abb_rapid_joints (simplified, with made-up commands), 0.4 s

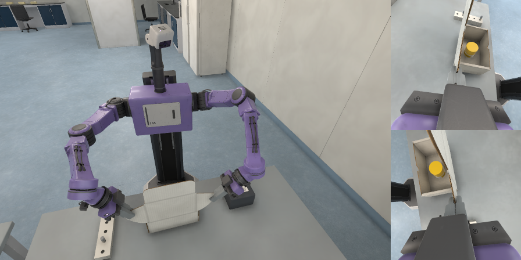R joints 96 26 91 48 -27 -104 -39, 654 -140 173, -4 50 -87, 100 8 0, 6. L joints 125 31 24 72 35 -70 -82, 622 180 153, 10 -77 -63, -99 -12 0, 2. Torso joints 675. Base. Camera 1100 36 867, -79 12 -60, 15 99 0
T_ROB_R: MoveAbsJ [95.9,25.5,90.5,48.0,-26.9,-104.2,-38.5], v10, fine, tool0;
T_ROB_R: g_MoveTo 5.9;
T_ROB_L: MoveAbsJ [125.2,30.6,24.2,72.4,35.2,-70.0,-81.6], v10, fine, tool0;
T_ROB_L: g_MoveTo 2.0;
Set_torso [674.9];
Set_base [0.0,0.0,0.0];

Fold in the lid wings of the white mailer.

T_ROB_R: MoveAbsJ [101.1,40.3,83.6,77.5,-42.2,-79.8,-12.2], v300, fine, tool0;
T_ROB_R: g_MoveTo 1.5;
T_ROB_L: MoveAbsJ [142.6,35.0,16.2,102.5,32.0,-29.3,-85.5], v400, fine, tool0;
T_ROB_L: g_MoveTo 0.5;
Set_base [0.1,0.0,0.0];
